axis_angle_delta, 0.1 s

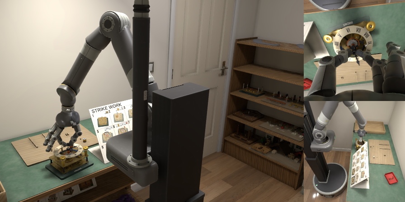R 483 189 140, 6 6 -100, 17 98 7, 10, tips 0 -18 176, 30 99 175, 0 15 178, -30 100 175. Base. Camera -746 699 842, 71 -61 -35, -65 -76 3

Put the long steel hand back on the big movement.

position: 0.0 0.0 0.0; gripper: 0.0; thumb: 0.0 0.6 -0.2; index: 0.0 0.0 0.0; middle: 0.0 -1.1 -0.4; ring: 0.0 0.0 0.0
base: 0.0 0.0 0.0
